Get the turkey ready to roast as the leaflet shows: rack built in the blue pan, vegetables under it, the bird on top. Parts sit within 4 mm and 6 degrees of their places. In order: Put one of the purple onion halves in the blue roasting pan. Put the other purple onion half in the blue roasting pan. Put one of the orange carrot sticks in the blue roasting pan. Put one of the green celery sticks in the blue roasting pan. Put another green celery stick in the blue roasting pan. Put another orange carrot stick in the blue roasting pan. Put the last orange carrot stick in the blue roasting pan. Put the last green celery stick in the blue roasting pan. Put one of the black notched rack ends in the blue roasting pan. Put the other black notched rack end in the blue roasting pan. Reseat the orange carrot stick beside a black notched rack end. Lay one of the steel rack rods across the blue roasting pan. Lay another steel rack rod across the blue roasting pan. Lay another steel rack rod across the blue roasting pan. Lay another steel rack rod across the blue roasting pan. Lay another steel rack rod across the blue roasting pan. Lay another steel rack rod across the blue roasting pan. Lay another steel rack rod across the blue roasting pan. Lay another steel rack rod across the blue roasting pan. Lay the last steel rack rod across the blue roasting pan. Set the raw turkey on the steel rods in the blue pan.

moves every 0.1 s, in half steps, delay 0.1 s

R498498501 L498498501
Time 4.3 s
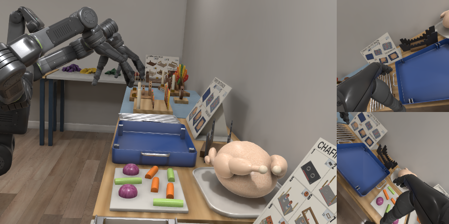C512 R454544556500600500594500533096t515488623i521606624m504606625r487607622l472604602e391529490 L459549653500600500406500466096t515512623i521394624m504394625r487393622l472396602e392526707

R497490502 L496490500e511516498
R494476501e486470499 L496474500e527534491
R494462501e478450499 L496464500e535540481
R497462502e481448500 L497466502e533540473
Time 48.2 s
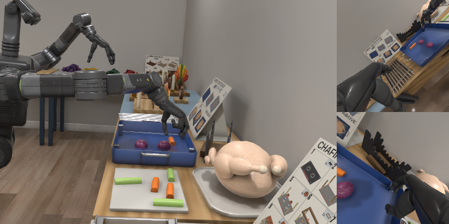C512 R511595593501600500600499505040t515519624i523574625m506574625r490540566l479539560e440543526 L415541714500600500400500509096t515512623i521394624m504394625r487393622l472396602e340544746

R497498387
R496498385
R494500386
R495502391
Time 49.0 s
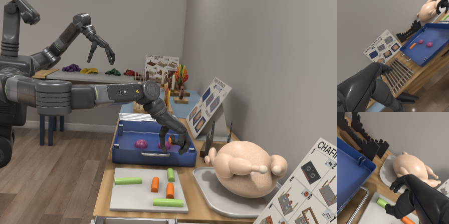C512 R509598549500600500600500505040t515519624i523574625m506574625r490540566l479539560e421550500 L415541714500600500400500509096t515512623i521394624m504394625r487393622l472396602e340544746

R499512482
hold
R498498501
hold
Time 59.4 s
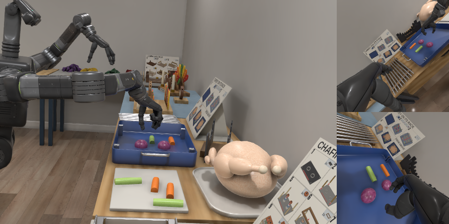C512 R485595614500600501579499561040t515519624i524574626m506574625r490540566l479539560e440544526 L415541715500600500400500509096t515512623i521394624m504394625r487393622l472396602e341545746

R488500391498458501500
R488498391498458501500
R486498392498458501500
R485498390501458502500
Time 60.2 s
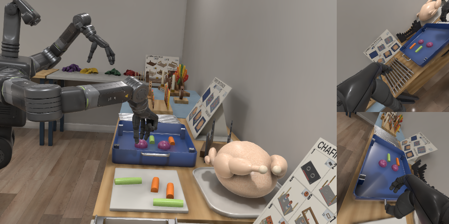C512 R480595569500600501533499594040t515519624i524574626m506574625r490540566l479539560e417552496 L415541714500600500400500509096t515512623i521394624m504394625r487393622l472396602e341545746

R487498393498458501500
R487500393498458501500
R486500396498458501500
R487504398498460501500
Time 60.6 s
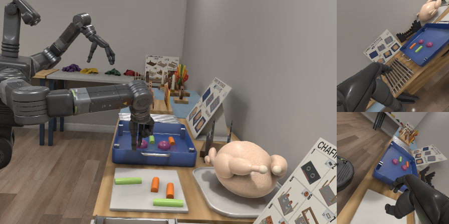C512 R477595547500600501504499600040t515519624i524574626m506574625r490540566l479539560e411554492 L415541714500600500400500509096t515512623i521394624m504394625r487393622l472396602e341545746

R489516404498460501500
R490526415498462501500e503496501
R492530440498470501500
R494524464497480499500
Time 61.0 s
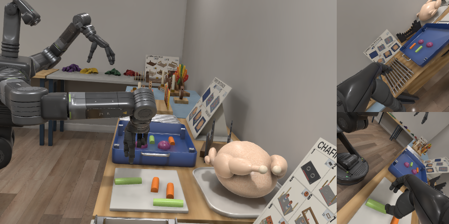C512 R475599528500600501477499597040t515519624i524574626m506574625r490540566l479539560e410554491 L415541714500600500400500509096t515512623i521394624m504394625r487393622l472396602e341545746

R498514485
R500504496
hold
hold
hold
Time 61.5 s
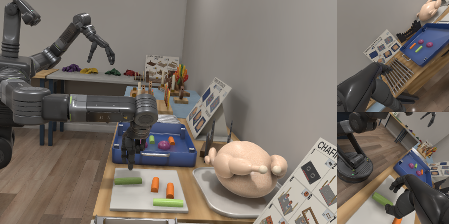C512 R475602525500600500471500596040t515519624i524574626m506574625r490540566l479539560e410554491 L415541714500600500400500509096t515512623i521394624m504394625r487393622l472396602e341545746

hold
R498498504
hold
R499498503
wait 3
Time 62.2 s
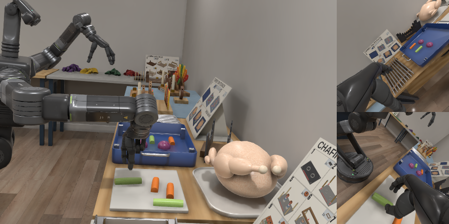C512 R475602525500600500471500596040t515519624i524574626m506574625r490540566l479539560e410554491 L415541714500600500400500509096t515512623i521394624m504394625r487393622l472396602e341545746

R498508501
R498518501
R500534500
R500544500500498500500
R500546500
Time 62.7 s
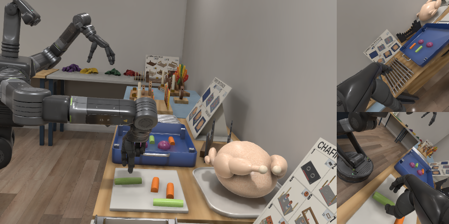C512 R475606525500600500471500596040t515519624i524574626m506574625r490540566l479539560e411555492 L415541714500600500400500509096t515512623i521394624m504394625r487393622l472396602e341545746

R498540501
R498528501
R498518501
hold
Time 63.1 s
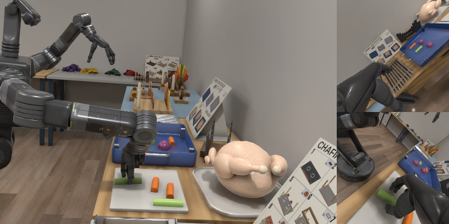C512 R475614525499600500471500596040t515519624i524574626m506574625r490540566l479539560e411556492 L415541714500600500400500509096t515512623i521394624m504394625r487393622l472396602e341545746

hold
hold
Rt500505500i500494500m500495500
Rt500511500i500488500m500489500
Rt500511500i500487500m500488500
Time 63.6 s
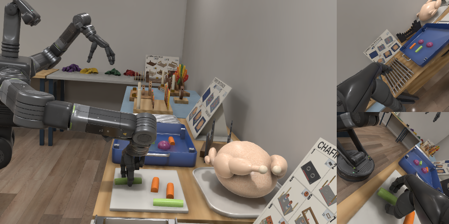C512 R475616525500600500471500596038t515520624i524573626m506573625r490540566l479539560e412557492 L415541714500600500400500509096t515512623i521394624m504394625r487393622l472396602e341545746

Rt500510500i499494500m500489500
Rt500503500i499494500m500495500
Rt500500499i499497499m500499499
Rt500506498i499494498m500498498r500500499l500501498
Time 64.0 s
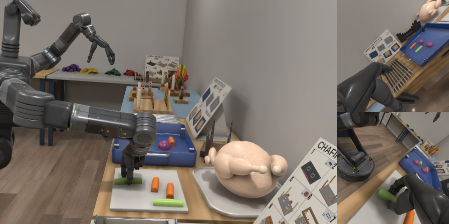C512 R475615525500600500471500596018t515529625i524563626m506562626r490540566l479539560e411557492 L415541714500600500400500509096t515512623i521394624m504394625r487393622l472396602e341545746

Rt501512496i499494497m500496497r500500497l500500497
R500494500t501514496i499494498m500495498l501500497
R498484501t502514496i499494498m499495498r500500497l501500497
R498468501500502500500i499493498r500500497
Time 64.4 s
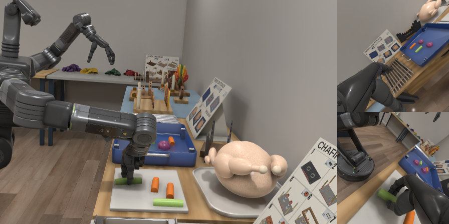C512 R475615525500600500471500596016t515530624i523561625m507561624r490540564l479539557e411557492 L415541714500600500400500509096t515512623i521394624m504394625r487393622l472396602e341545746

R498450501500506500500m499494498l500500498
R501438506500512500500r500500497l500500498
R506434517500522500500
R513440534500532500500m500495498r500500497l500501498
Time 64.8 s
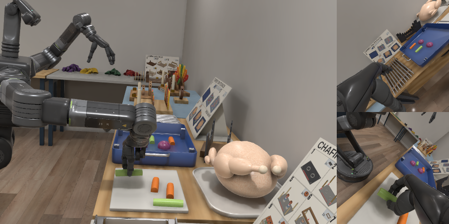C512 R475607525500600500475500597015t515530624i523561625m506561625r491540561l479539555e410555491 L415541714500600500400500509096t515512623i521394624m504394625r487393622l472396602e341545746

R523450549500538500500
R528464562500540500500
R532476572500540500500t501513497r499501499l500501499
R533486574500540500500
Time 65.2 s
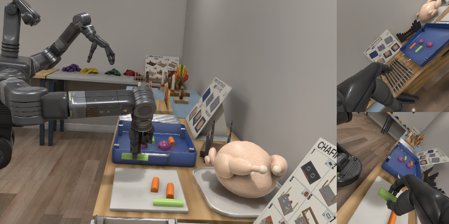C512 R479597534499600500500500600015t515530624i523561625m506561625r491540558l479540553e410554491 L415541714500600500400500509096t515512623i521394624m504394625r487393622l472396602e341545746

R534492575499540498500
R534496575499542498500r500501499l500501499e519490512
R532498576502542499500e521490515
R532498576502540499500e526490519
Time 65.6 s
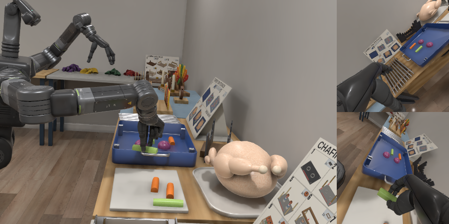C512 R487595549499600499529501596015t515530624i523561625m506561625r490541557l478541552e414553494 L415541714500600500400500509096t515512623i521394624m504394625r487393622l472396602e341545746

R532500576500540500500r500502499
R534498575499540498500
R534498575501542497500
R534498575501542497500
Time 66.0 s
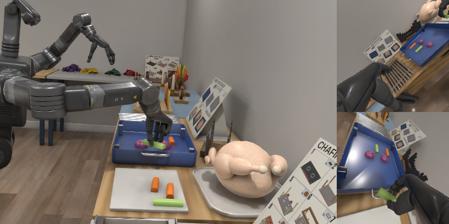C512 R494595565499600500555501584015t515530624i523561625m506561625r490543556l478542551e420551499 L415541714500600500400500509096t515512623i521394624m504394625r487393622l472396602e341545746

R534496575500542500500
R534496575500542500500
R534498575500542500500e544476557
R533500574501542497500
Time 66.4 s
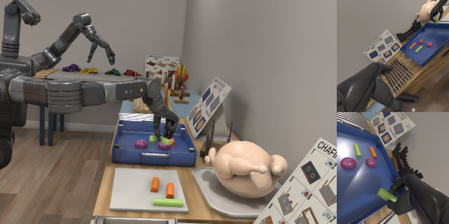C512 R501595581499600500577501564015t515530624i523561625m506561625r490543556l478542551e429549508 L415541714500600500400500509096t515512623i521394624m504394625r487393622l472396602e341545746

R532502572501540497500
R530514568500540500500
R528530562500542500500
R524544555499542498500
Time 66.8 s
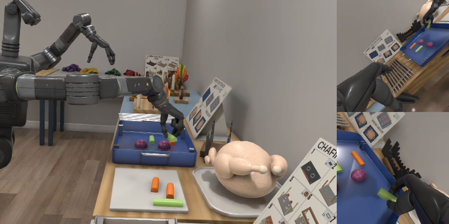C512 R508597596499600500592501540015t515530624i523561625m506561625r490543556l478542551e438545522 L415542714500600500400500509096t515512623i521394624m504394625r487393622l472396602e340545746

R521550550499540498500
R518542541502532499500
R513532529502524499500
R507516515501514497500
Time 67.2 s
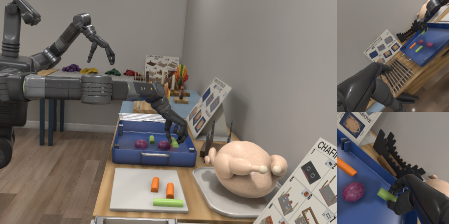C512 R513607607499600500599501514015t515530624i523561625m506561625r490543556l478542551e445548537 L415542715500600500400500509096t515512623i521394624m504394625r487393622l472396602e340545746

hold
hold
hold
hold
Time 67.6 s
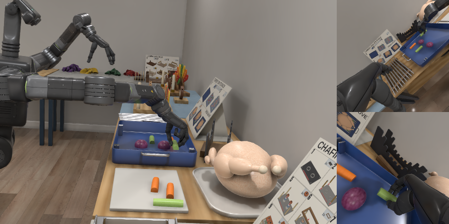C512 R514609609500600500600500507015t515530624i523561625m506561625r490543556l478542551e446549540 L415541715500600500400500509096t515512623i521394624m504394625r487393622l472396602e340545746

hold
R500498496
hold
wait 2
R499504498
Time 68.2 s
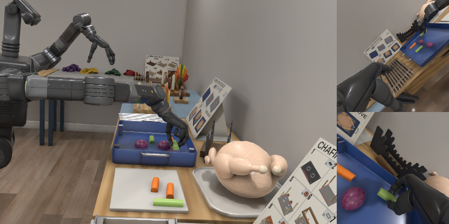C512 R514609608500600500600500508015t515530624i523561625m506561625r490543556l478542551e446549540 L415542715500600500400500509096t515512623i521394624m504394625r487393622l472396602e340545746

R500510500
R500520500499500503500e503504510
R498528501e504508511
R498528501e502510508
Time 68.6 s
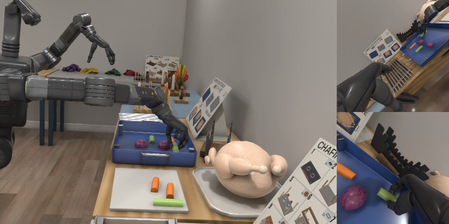C512 R514612608499600500600501508015t515530624i523561625m506561625r490543556l478542551e446550541 L415542715500600500400500509096t515512623i521394624m504394625r487393622l472396602e340545746

R500522500
R499514498
R499510498t500510497i500495499m500496499
Rt500503499i500498499m500499499
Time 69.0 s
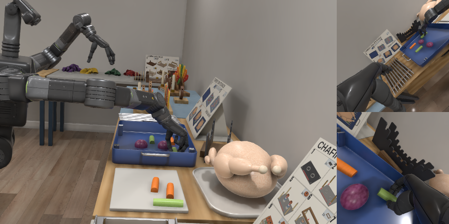C512 R514617609499600500600501508015t515530624i523561625m506561625r490543556l478542551e446552542 L415542715500600500400500509096t515512623i521394624m504394625r487393622l472396602e340545746

Rt500499500i500501500m500501500
Rt500499500
Rt500498500i500502500m500502500
Rt500498500i500503500m500502500
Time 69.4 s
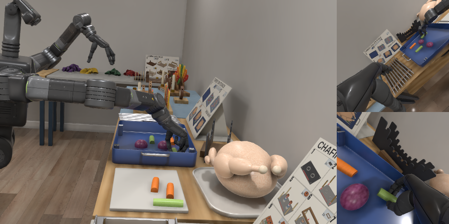C512 R515617609499600500600501508018t515528624i524562625m506562625r490543556l478542551e446552542 L415542715500600500400500509096t515512623i521394624m504394625r487393622l472396602e340545746

Rt500495500i500507500m500506500r500499501l500499501
Ri500507500m500507500r500499502l500500503
Rr500498506l500498505
Rr500499504l500499503
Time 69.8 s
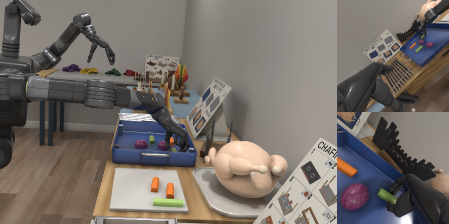C512 R514617609499600500600501508029t514524624i524569625m506569625r490542557l478541553e446552542 L415542715500600500400500509096t515512623i521394624m504394625r487393622l472396602e340545746

R497496499t501498500i500502500m500502500r500497504l501498505
R497490499i500502500m500502500r500498503
R499478498r500499503l501499503
R499460498t500499500r500500502l500500502
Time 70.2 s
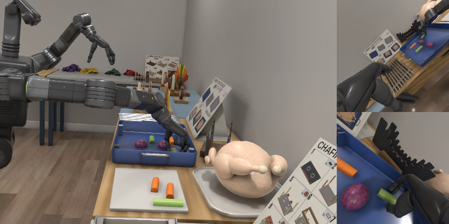C512 R514616609499600500600501508034t515522624i524571625m506572625r490539563l479539558e446552542 L415542715500600500400500509096t515512623i521394624m504394625r487393622l472396602e340545746

R500442496500502500500
R498428480r500501502
R494424464500502500500e489464470
R494432436500502500500e480468447
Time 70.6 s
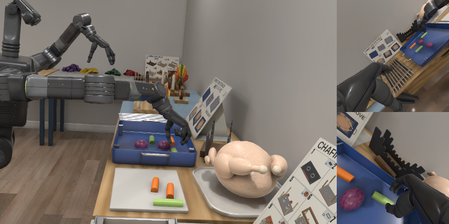C512 R514604607499600500600501507035t515522624i524572625m506572625r490540565l478539560e446548540 L415542715500600500400500509096t515512623i521394624m504394625r487393622l472396602e340545746

R494450413500502500500e473478432
R492470395500502500500
R493486388500504500500
R491494384
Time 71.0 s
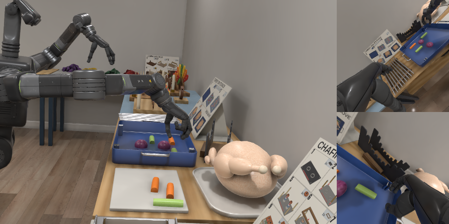C512 R513596589500600500600500505035t515522624i524572625m506572625r490540566l478539560e440543527 L415541714500600500400500509096t515512623i521394624m504394625r487393622l472396602e340545746

R491496384500502500500
R492498386500502500500
R491498384500504500500e452508436
R490498387e451506443
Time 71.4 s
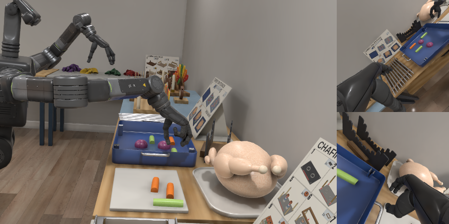C512 R512595565500600500600500503035t515522624i524572625m506572625r490540566l478539560e431546511 L415541714500600500400500509096t515512623i521394624m504394625r487393622l472396602e341545746

R492498386500502500500e448510445
R492498386500504500500
R490498382
R491500384
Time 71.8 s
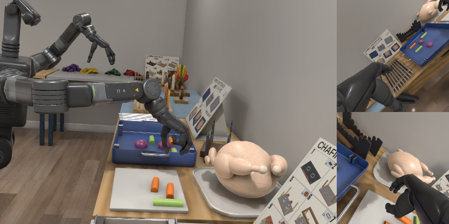C512 R510595541500600500600500500035t515522624i524572625m506572625r490540566l478539560e420548499 L415541714500600500400500509096t515512623i521394624m504394625r487393622l472396602e341545746

R491504389500502500500
R492514397500504500500
R492524414
R494528436498502501500
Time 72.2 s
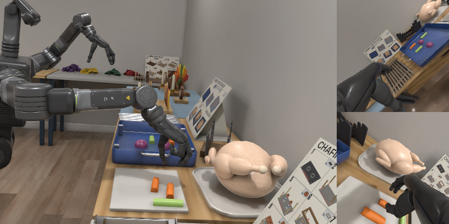C512 R509598519500600501600500499035t515522624i524572625m506572625r490540566l478539560e411551492 L415541714500600500400500509096t515512623i521394624m504394625r487393622l472396602e341545746

R496522463
R498514485
R498504497
hold
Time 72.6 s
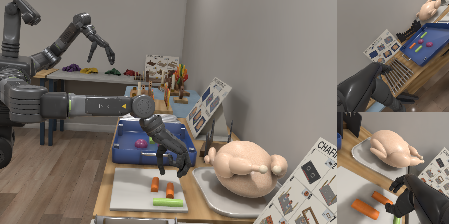C512 R508602512499600500600501498035t515522624i524572625m506572625r490540566l478539560e409553490 L415541714500600500400500509096t515512623i521394624m504394625r487393622l472396602e341545746

R498496501
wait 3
R500496504
R499496505
hold
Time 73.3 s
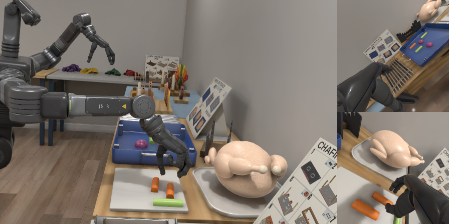C512 R508602512499600500600501498035t515522624i524572625m506572625r490540566l478539560e409553490 L415541714500600500400500509096t515512623i521394624m504394625r487393622l472396602e341545746

R498498501
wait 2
R498508501
R498518501
R500534500502500499500
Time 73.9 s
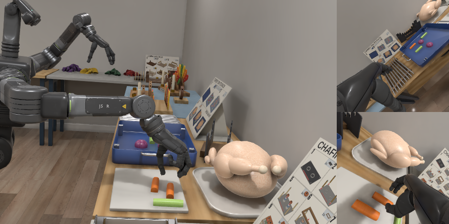C512 R508602512499600500600501498035t515522624i524572625m506572625r490540566l478539560e409553490 L415541714500600500400500509096t515512623i521394624m504394625r487393622l472396602e341545746

R500544500
R500546500
R500540500
R498530501
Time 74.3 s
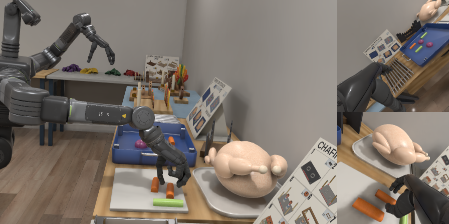C512 R509611512500600501600500498035t515522624i524572625m506572625r490540566l478539560e409554491 L415541714500600500400500509096t515512623i521394624m504394625r487393622l472396602e341545746

R498518501
hold
R498500501
Rt500502500i500498500m500498500
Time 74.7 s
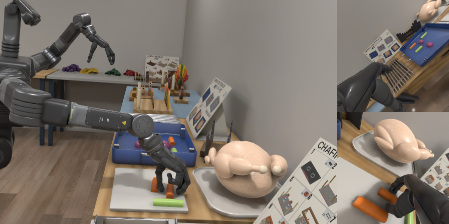C512 R509616512500600501600500498035t515522624i524572625m506572625r490540566l478539560e410555491 L415541714500600500400500509096t515512623i521394624m504394625r487393622l472396602e341545746

Rt500508500i500492500m500492500
Rt500512500i500488500m500489500
Rt500511500i500489500m500489500
Rt500503499i500498499m500499499
